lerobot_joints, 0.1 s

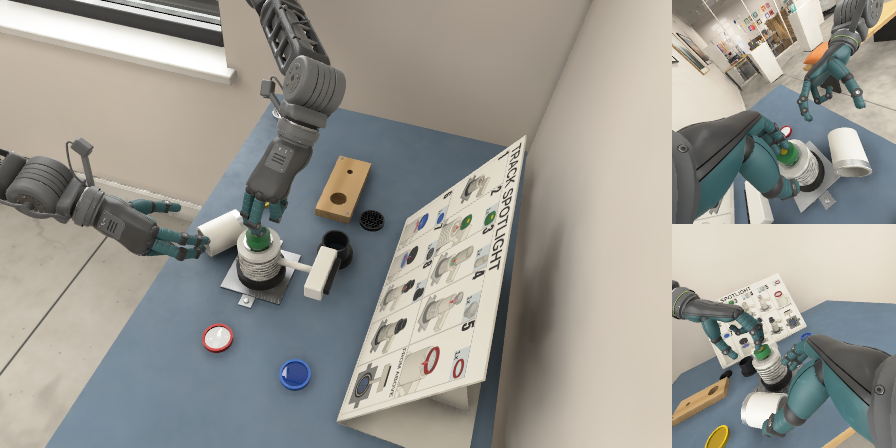R joints -28 33 -16 111 20 -10 67, 396 -166 94, 31 76 -57, 93 -37 1, 84, tips 15 -3 124, 24 96 125, 6 96 125, -10 40 66. L joints 36 3 -47 69 57 -67 -49, 509 -89 125, -3 -3 -100, -7 100 -3, 48, tips 15 -16 125, 24 -78 126, 6 -78 125, -10 -40 66. Torso joints 503. Base. Camera 893 -536 788, -32 56 -76, 84 54 4
{"right_j1.pos": -28.4, "right_j2.pos": 33.0, "right_j3.pos": -16.2, "right_j4.pos": 111.2, "right_j5.pos": 20.0, "right_j6.pos": -10.1, "right_j7.pos": 66.8, "right_grip.pos": 87, "right_thumb_x.pos": 15.1, "right_thumb_y.pos": -2.5, "right_thumb_z.pos": 124.2, "right_index_x.pos": 24.1, "right_index_y.pos": 96.4, "right_index_z.pos": 125.2, "right_middle_x.pos": 6.3, "right_middle_y.pos": 96.5, "right_middle_z.pos": 125.3, "right_ring_x.pos": -10.4, "right_ring_y.pos": 40.4, "right_ring_z.pos": 66.0, "left_j1.pos": 36.4, "left_j2.pos": 3.3, "left_j3.pos": -47.3, "left_j4.pos": 68.5, "left_j5.pos": 57.5, "left_j6.pos": -67.4, "left_j7.pos": -49.1, "left_grip.pos": 50, "left_thumb_x.pos": 14.9, "left_thumb_y.pos": -15.6, "left_thumb_z.pos": 124.5, "left_index_x.pos": 23.9, "left_index_y.pos": -78.2, "left_index_z.pos": 125.6, "left_middle_x.pos": 5.8, "left_middle_y.pos": -78.1, "left_middle_z.pos": 125.3, "left_ring_x.pos": -9.9, "left_ring_y.pos": -40.3, "left_ring_z.pos": 65.7, "t1.pos": 502.9, "forward.pos": 0.0, "left.pos": 0.0, "turn_left.pos": 0.0}

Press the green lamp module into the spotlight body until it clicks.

{"right_j1.pos": -28.4, "right_j2.pos": 32.9, "right_j3.pos": -16.2, "right_j4.pos": 111.2, "right_j5.pos": 20.0, "right_j6.pos": -10.1, "right_j7.pos": 66.8, "right_grip.pos": 87, "right_thumb_x.pos": 15.2, "right_thumb_y.pos": -2.7, "right_thumb_z.pos": 124.2, "right_index_x.pos": 24.1, "right_index_y.pos": 96.0, "right_index_z.pos": 126.0, "right_middle_x.pos": 5.8, "right_middle_y.pos": 95.9, "right_middle_z.pos": 125.3, "right_ring_x.pos": -10.4, "right_ring_y.pos": 40.4, "right_ring_z.pos": 65.9, "left_j1.pos": 36.4, "left_j2.pos": 3.4, "left_j3.pos": -47.2, "left_j4.pos": 68.6, "left_j5.pos": 57.6, "left_j6.pos": -67.5, "left_j7.pos": -49.2, "left_grip.pos": 50, "left_thumb_x.pos": 15.0, "left_thumb_y.pos": -16.0, "left_thumb_z.pos": 124.5, "left_index_x.pos": 23.9, "left_index_y.pos": -77.7, "left_index_z.pos": 125.6, "left_middle_x.pos": 5.8, "left_middle_y.pos": -77.9, "left_middle_z.pos": 125.3, "left_ring_x.pos": -9.9, "left_ring_y.pos": -40.5, "left_ring_z.pos": 65.7, "t1.pos": 502.9, "forward.pos": 0.0, "left.pos": 0.0, "turn_left.pos": 0.0}
